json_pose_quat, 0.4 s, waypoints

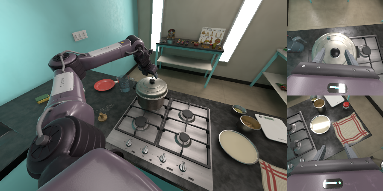R 452 -283 1163, 58 1 -82, 1 -100 0, 62. L 604 488 1170, 56 11 -82, 20 -98 0, 65. Base. Head 46 42. Camera 114 61 1565, 52 53 -67, 72 -70 0
{"right": {"position": [0.452, -0.283, 1.163], "rotation": [0.002, -0.953, -0.004, -0.303], "gripper": 0.062}, "left": {"position": [0.604, 0.488, 1.170], "rotation": [0.028, -0.950, -0.096, -0.295], "gripper": 0.065}, "base": [0.000, 0.000, 0.000], "head": [0.801, 0.731]}

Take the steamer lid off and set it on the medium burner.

{"right": {"position": [0.452, -0.284, 1.163]}, "left": {"position": [0.612, 0.485, 1.125], "rotation": [0.033, -0.949, -0.094, -0.300]}}
